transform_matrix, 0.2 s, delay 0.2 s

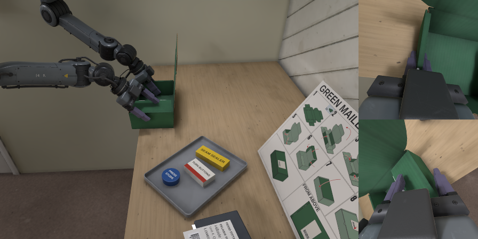R 450 -100 901, 70 -2 -72, -42 -82 -39, 72. L 463 129 846, 55 -2 -84, -4 -100 0, 13. Base. Camera 541 -924 1455, 1 80 -59, 100 -4 -3
right matrix: 0.580 -0.419 0.698 0.450 -0.572 -0.820 -0.017 -0.100 0.580 -0.389 -0.716 0.901; gripper: 0.072
left matrix: 0.836 -0.036 0.547 0.463 -0.032 -0.999 -0.017 0.129 0.547 -0.003 -0.837 0.846; gripper: 0.013
base: 0.000 0.000 0.000

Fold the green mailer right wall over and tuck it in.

right matrix: 0.812 -0.081 0.578 0.472 -0.088 -0.996 -0.016 -0.098 0.577 -0.037 -0.816 0.876; gripper: 0.046
left matrix: 0.817 -0.043 0.575 0.463 -0.038 -0.999 -0.021 0.129 0.575 -0.005 -0.818 0.839; gripper: 0.004
